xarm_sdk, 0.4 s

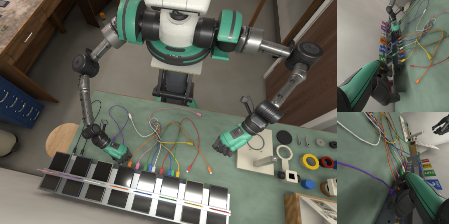R 588 -167 36, 51 8 -85, -13 99 1, 4, tips 17 33 106, 18 60 107, 6 45 62, -10 43 56, -22 42 50. L 483 281 230, 33 15 -93, -42 91 0, 14, tips 17 -26 106, 17 -68 108, 6 -44 75, -10 -40 66, -21 -39 60. Base. Camera 672 90 909, -41 -9 -91, -20 98 0
right.set_servo_cartesian([588.0, -167.0, 36.3, 179.3, 31.4, -172.7])
right.set_gripper_position(38)
right.move_thumb(17.1, 33.3, 105.9)
right.move_index(18.5, 60.5, 107.0)
right.move_middle(6.5, 44.8, 62.5)
right.move_ring(-10.0, 43.1, 55.5)
right.move_little(-22.2, 41.8, 50.4)
left.set_servo_cartesian([482.6, 280.9, 230.3, -179.9, 21.5, -154.9])
left.set_gripper_position(128)
left.move_thumb(17.3, -26.4, 106.5)
left.move_index(17.4, -67.9, 107.7)
left.move_middle(6.3, -43.6, 74.5)
left.move_ring(-9.7, -40.0, 66.3)
left.move_little(-21.3, -38.7, 59.6)
base.move(0.0, 0.0, 0.0)

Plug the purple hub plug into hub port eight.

right.set_servo_cartesian([591.0, -165.6, 36.4, 179.1, 30.4, -171.8])
right.set_gripper_position(0)
right.move_thumb(17.8, 38.7, 103.2)
right.move_index(19.3, 55.6, 104.4)
right.move_middle(6.5, 44.9, 62.4)
right.move_ring(-10.2, 42.5, 56.2)
right.move_little(-21.9, 41.8, 50.3)
left.set_servo_cartesian([482.7, 280.9, 230.2, -179.9, 21.5, -154.9])
left.set_gripper_position(133)
left.move_thumb(16.7, -25.8, 106.0)
left.move_index(17.5, -68.0, 107.4)
left.move_middle(6.4, -43.7, 73.8)
left.move_ring(-9.9, -40.2, 65.6)
left.move_little(-21.6, -39.5, 58.9)
base.move(0.1, 0.1, 0.0)
